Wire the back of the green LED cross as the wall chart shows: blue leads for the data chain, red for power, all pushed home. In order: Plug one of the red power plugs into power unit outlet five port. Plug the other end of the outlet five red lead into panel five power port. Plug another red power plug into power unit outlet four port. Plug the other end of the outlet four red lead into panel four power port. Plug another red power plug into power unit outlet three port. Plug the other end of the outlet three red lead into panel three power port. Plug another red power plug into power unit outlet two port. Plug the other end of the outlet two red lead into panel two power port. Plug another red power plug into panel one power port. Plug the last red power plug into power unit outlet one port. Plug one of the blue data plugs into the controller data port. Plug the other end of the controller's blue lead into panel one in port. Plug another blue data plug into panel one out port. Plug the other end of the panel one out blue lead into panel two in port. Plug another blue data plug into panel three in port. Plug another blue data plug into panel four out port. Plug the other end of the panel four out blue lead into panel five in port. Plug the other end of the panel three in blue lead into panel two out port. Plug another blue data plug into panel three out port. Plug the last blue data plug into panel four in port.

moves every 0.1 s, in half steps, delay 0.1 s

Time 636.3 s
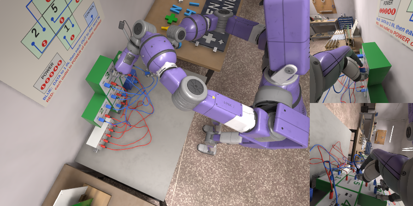C569 R489698366417552480523499403003t515534624i516559627m507545563r490543555e583686436 L454676356450586514527500596016t520476625i515433626m506456574r490460566e525640312

L513492491502514500500t496498500
L509494494502512500500t493497500
hold
L502500500
hold
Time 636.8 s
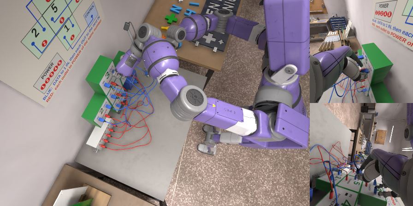C569 R489698366417552480523499403003t515534624i516559627m507545563r490543555e583686436 L456674355452585520538499593014t516474625i515433626m506456574r490460566e523638303

hold
hold
L504506499501496506500e500498500
Re501494504 L508512498502490512500e499498496
L510514498505488515500
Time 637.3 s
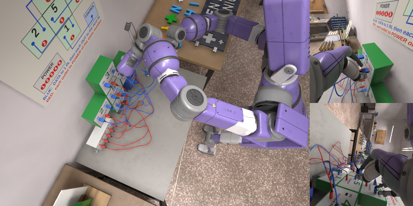C569 R489699366417552480523499403003t515534624i516559627m507545563r490543555e583686436 L457675355450584520536500593014t516473625i515433626m506456574r490460566e523638303

L510510498506488517500
L510516498503490516500
L510514500503490514500
hold
L502504500501498504500
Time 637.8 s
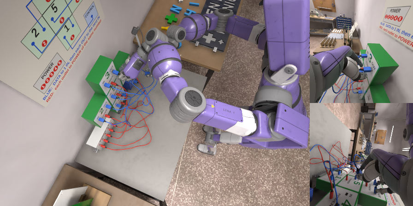C569 R489698367417552480523499403003t515534624i516559627m507545563r490543555e583685436 L459678355437576517527500596014t516473625i515433626m506456574r490460566e523639302

hold
L500500500
Rt501513496i502486495 Lt499496500i500504500
Rt501516494i502483493r500500501 Lt499494500i500506500
Rt502517494i503482493 Lt499494500i500507500
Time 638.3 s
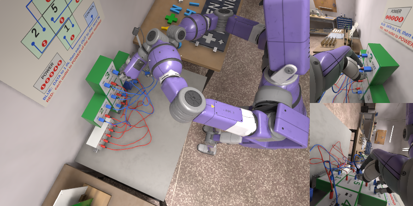C569 R489698366417552480523499403003t515534624i516559626m507545563r490543555e583685436 L459678355436575517526501596011t515472625i515435626m506456574r490460566e523639302

Lt500494500i501507500
Rt502517494 Lt500494500i501507500
Lt500494499i500502499
Li500501499
Lt501491497i502512496m500500499r500500499
